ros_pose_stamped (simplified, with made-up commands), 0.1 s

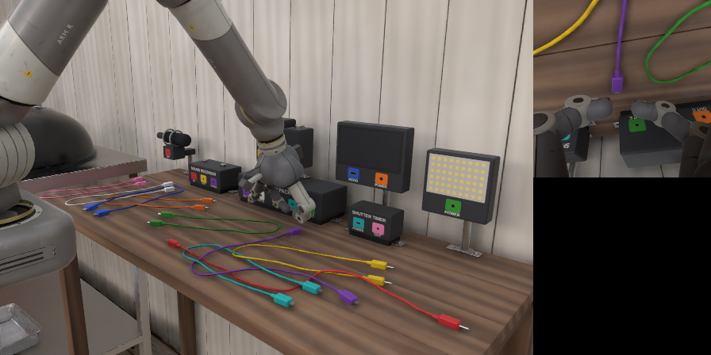R 622 -154 49, 37 0 -93, 19 98 8, 21, tips 0 -23 158, 30 123 158, 0 21 160, -30 124 157. Base. Camera -116 -783 392, 70 67 -25, 69 -72 0
pose: {position: {x: 0.6217, y: -0.1538, z: 0.0489}, orientation: {x: 0.102, y: 0.977, z: 0.020, w: 0.185}}
gripper: {position: 0.0209}
thumb: {thumb_x: 0.0000, thumb_y: -0.0233, thumb_z: 0.1578}
index: {index_x: 0.0303, index_y: 0.1232, index_z: 0.1584}
middle: {middle_x: 0.0000, middle_y: 0.0209, middle_z: 0.1598}
ring: {ring_x: -0.0303, ring_y: 0.1242, ring_z: 0.1572}
base: {forward: 0.0000, left: 0.0000, turn_left: 0.000}

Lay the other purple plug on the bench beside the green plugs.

pose: {position: {x: 0.6222, y: -0.1549, z: 0.0449}, orientation: {x: 0.102, y: 0.977, z: 0.020, w: 0.185}}
gripper: {position: 0.0212}
thumb: {thumb_x: 0.0000, thumb_y: -0.0235, thumb_z: 0.1578}
index: {index_x: 0.0303, index_y: 0.1259, index_z: 0.1558}
middle: {middle_x: 0.0000, middle_y: 0.0208, middle_z: 0.1598}
ring: {ring_x: -0.0303, ring_y: 0.1237, ring_z: 0.1573}
